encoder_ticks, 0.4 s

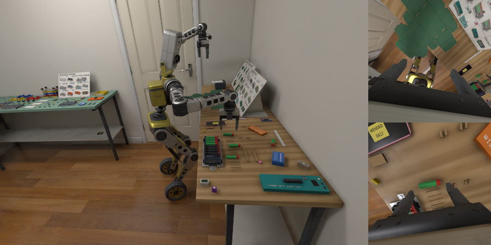R joints 83 102 -80 108 -87 93 -59, 294 -507 59, -1 0 -100, 91 -42 -1, 80. L joints 157 14 -119 70 -28 108 -119, 358 80 408, 0 0 -100, 21 -98 0, 110. Torso joints 311. Base. Camera -164 -1367 612, 18 87 -46, 96 -25 -9
2991,3211,1140,3277,1054,3105,1374,80,3834,2202,694,2840,1727,3279,691,110,311,0,0,2048

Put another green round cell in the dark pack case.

2975,3213,1121,3279,1046,3070,1372,80,3833,2202,694,2840,1727,3279,692,110,311,0,0,2048
